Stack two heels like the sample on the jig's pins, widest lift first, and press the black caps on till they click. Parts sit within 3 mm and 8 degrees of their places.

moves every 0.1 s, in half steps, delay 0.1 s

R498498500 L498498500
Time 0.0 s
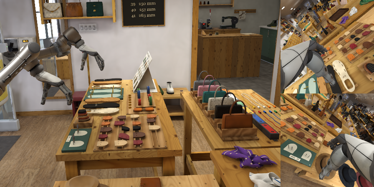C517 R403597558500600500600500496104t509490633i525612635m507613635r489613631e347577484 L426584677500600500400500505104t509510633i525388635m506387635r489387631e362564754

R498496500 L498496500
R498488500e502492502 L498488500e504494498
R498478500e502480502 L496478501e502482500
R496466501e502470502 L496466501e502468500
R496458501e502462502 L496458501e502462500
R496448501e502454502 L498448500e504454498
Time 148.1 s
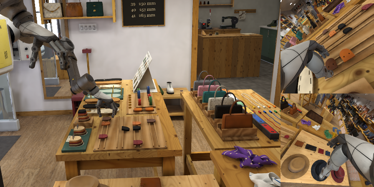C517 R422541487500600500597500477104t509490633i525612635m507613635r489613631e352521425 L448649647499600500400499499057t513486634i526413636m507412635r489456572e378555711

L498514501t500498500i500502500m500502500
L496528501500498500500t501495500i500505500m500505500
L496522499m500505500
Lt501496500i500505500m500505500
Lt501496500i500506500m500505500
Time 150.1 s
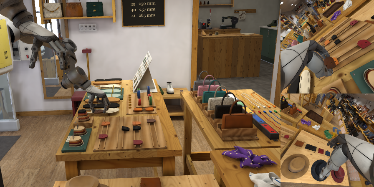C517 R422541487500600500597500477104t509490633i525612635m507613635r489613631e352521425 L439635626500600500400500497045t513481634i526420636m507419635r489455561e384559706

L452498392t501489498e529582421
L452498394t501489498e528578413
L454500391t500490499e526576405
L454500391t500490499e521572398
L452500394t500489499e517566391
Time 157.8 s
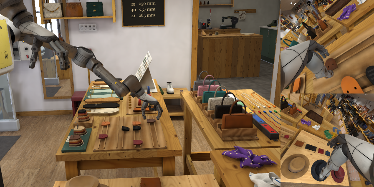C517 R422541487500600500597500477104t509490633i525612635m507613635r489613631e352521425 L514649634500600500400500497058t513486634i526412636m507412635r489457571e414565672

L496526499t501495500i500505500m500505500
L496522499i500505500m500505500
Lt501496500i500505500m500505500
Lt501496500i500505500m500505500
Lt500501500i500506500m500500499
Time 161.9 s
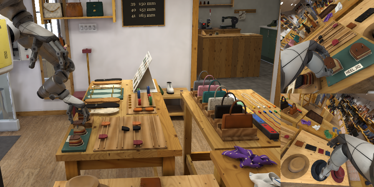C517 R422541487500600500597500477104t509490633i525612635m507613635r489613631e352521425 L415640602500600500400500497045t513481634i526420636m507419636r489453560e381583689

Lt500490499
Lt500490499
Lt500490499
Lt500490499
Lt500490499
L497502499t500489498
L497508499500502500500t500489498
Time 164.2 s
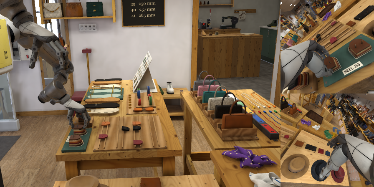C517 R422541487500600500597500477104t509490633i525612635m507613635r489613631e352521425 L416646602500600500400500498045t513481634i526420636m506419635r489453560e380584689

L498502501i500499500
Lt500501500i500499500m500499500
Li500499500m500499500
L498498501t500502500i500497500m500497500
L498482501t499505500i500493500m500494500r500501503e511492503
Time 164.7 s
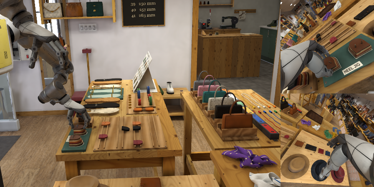C517 R422541487500600500597500477104t509490633i525612635m507613635r489613631e352521425 L416646602500600500400500497049t513482634i526418635m506417635r489453560e379585688

L501462504t499504500r500501505e516486505
L515444514t500502500i499497500m500498500r500501506e521472514
L530442526i499500500r500501506e523458526
L552470544r500502505e520446535
L570506559r500502504e511444541
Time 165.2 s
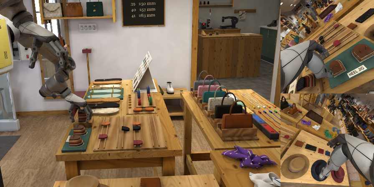C517 R422541487500600500597500477104t509490633i525612635m507613635r489613631e352521425 L419637604500600500400500497059t513486634i526411636m506412635r489455567e383579692

L579530567e506450538
L579538567e504458530
L579540567e503466522
L576540564e505472515
L561532551
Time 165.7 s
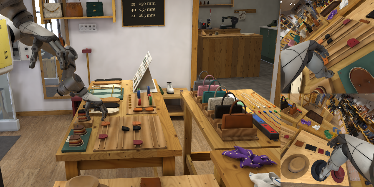C517 R422541487500600500597500477104t509490633i525612635m507613635r489613631e352521425 L438643620499600500400499498059t513486634i525412636m506412635r489457571e385567700

L544524538
L521514520
L507504508
hold
hold
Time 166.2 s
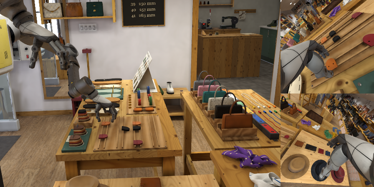C517 R422541487500600500597500477104t509490633i525612635m507613635r489613631e352521425 L448649629499600500400499498059t513486634i525412636m506412635r489457571e385564702

hold
hold
L497516499t501497500i500503500m500503500
L497528499500498500500t501495500i500505500m500505500
L496522499i500505500m500505500
L498506501t501496500i500505500m500505500
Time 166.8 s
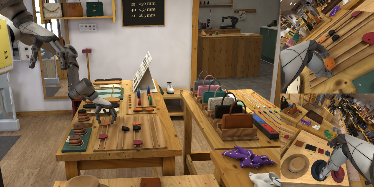C517 R422541487500600500597500477104t509490633i525612635m507613635r489613631e352521425 L448652629499600500400499497053t513484634i525415636m506415635r489457571e385567701

Lt501496500i500505500m500505500
Lt501496500i500505500m500505500
Lt500501500i500505500m500502500
Lt500496499i500501499
Lt501491499i500502499m500503499r500499497
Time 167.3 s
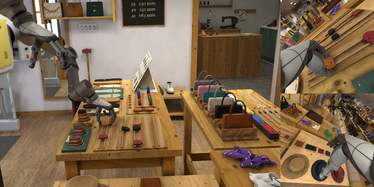C517 R422541487500600500597500477104t509490633i525612635m507613635r489613631e352521425 L448653629499600500400499497044t513481634i526421636m506421636r489457571e384567700

L498496501t501488498i500503499m500504498r500500497
L498478501t501490499r500500497
L497456499t501490499i499506500m500505499r500500497
L496426495t501490499r500500497e516458516
L489408487t501490498r500500497e521452514
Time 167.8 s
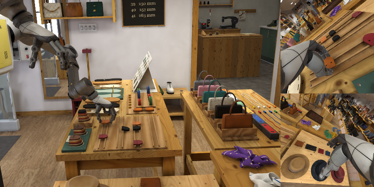C517 R422541487500600500597500477104t509490633i525612635m507613635r489613631e352521425 L448649629500600500400500497043t514479634i526420635m506420635r489456567e385565702

L473426456500500500500t501490499i499505499r500499497e523484494
L456460424t501490499r500499497e524528469
L444486407t501490499r500499497e523558448
L443496403t501490498e521568436
L442500401e521572428
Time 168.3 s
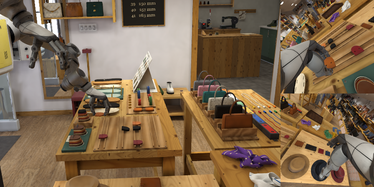C517 R422541487500600500597500477104t509490633i525612635m507613635r489613631e352521425 L441634615500600500400500496042t514479634i525421636m506421635r489455562e390565698

L442500401t501490498r500498499e520570420
L443498403t500490499e518568414
L443500403t500490499e514564409
L443502403t500490499e509562405
L444504407t500490498e504556404
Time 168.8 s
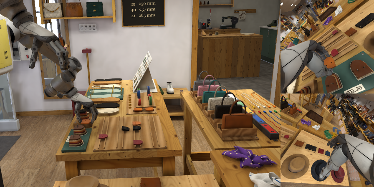C517 R422541487500600500597500477104t509490633i525612635m507613635r489613631e352521425 L428635592500600500400500496043t514479634i525421636m506421635r489453560e394583678

L453510421t500490498e500544418
L464518440t500490498e496532436
L477520468t500490499e494520464
L490516489t500490499
L496510499t500490499
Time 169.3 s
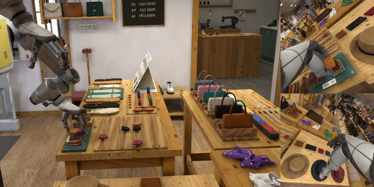C517 R422541487500600500597500477104t509490633i525612635m507613635r489613631e352521425 L416638571500600500400500497042t514479634i525421636m506421635r489453560e394594659

L499504503498502501500t500490498
L499500503t500490498
Lt500490498
Lt500490499
Lt500490499
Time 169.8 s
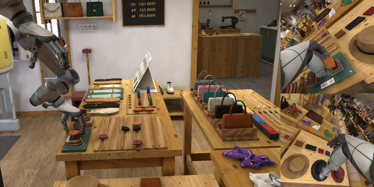C517 R422541487500600500597500477104t509490633i525612635m507613635r489613631e352521425 L416639571500600500400500497042t514479634i525421636m506421635r489453560e393594659

Lt500490499
L497498505t500490498
Lt500490498
Lt500490498
Lt500490499
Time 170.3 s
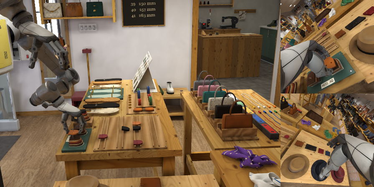C517 R422541487500600500597500477104t509490633i525612635m507613635r489613631e352521425 L416639571500600500400500497042t514479634i525421636m506421635r489453560e393594659

Lt500490499
L500500500500498500500t500490499
L501502502500494500500t500490498
L501506502500494500500t500490498
L499512503t500490498
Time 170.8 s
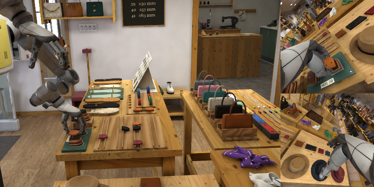C517 R422541487500600500597500477104t509490633i525612635m507613635r489613631e352521425 L416640571500600500400500496042t514479634i525421636m506421635r489453560e393595659

L499518503t500490499
L499520503t500490499
L499516503t500490499
Lt500490498
Lt500490498
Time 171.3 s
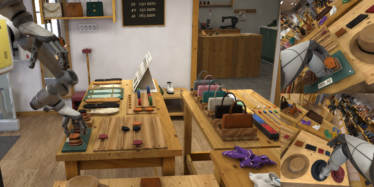C517 R422541487500600500597500477104t509490633i525612635m507613635r489613631e352521425 L417644571500600500400500494042t514480634i525421636m506421635r489453560e391596658

Lt500489498
Lt500490498
Lt500490498
Lt500490498
Lt500489499
Lt500490499
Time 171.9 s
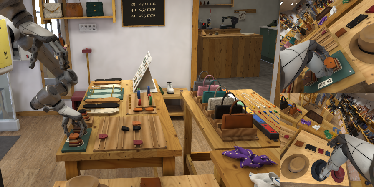C517 R422541487500600500597500477104t509490633i525612635m507613635r489613631e352521425 L417644571500600500400500494042t514480634i525421636m506421635r489453560e391596659

Lt500491499m500503500
L499502503t500496500i500502500m500502500
Lt500500499i500499500m500499500
L498504501
L498502501t500501500i500499500
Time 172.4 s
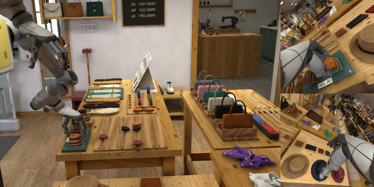C517 R422541487500600500597500477104t509490633i525612635m507613635r489613631e352521425 L417644571500600500400500494044t513481634i526420636m506421635r489453560e391596659

Li500499500m500499500
Lt500502500i500498500m500498500
L499488503t499504500i500494500m500493500r500501502
L499472503m500494500r500502505e512492498
L513454513t500502500r500501506e521482508
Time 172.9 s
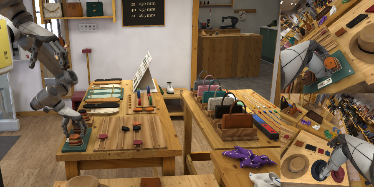C517 R422541487500600500597500477104t509490633i525612635m507613635r489613631e352521425 L416644571500600500400500494051t513484634i526417636m506417635r489453561e391596658

L532442525r500501506e530470520
L557456544r500501505e530460541
L576488557r500502504e523454556
L590510567e516452562
L592514569e514452561
